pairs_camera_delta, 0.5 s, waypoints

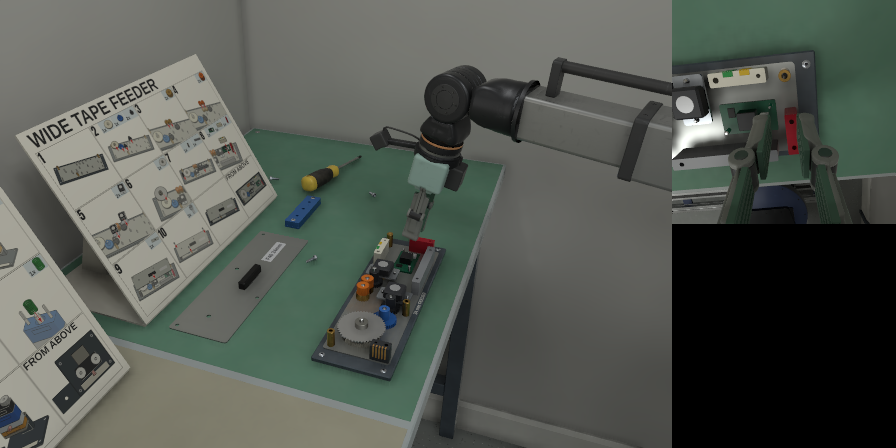R 127 2 998, -18 81 56, 42 -45 79, 20. Base. Camera 561, 0 -87 -50

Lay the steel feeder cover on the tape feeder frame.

position x=-104 y=+9 z=-26 rotation rx=-3.2 ry=+31.8 rz=+14.1
